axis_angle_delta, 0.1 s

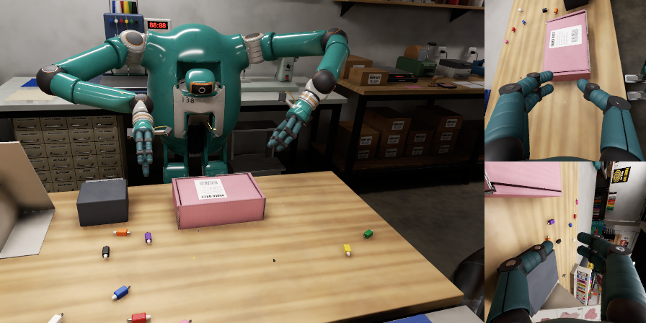R 556 -199 138, 89 3 -45, 45 2 89, 36, tips 0 -27 146, 12 26 147, -12 26 147. L 548 168 183, 25 -66 -71, -95 -1 -32, 36, tips 0 27 146, 12 -26 147, -12 -26 146. Base. Camera 1441 -163 564, -87 23 -43, 23 97 5

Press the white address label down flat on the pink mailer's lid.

done
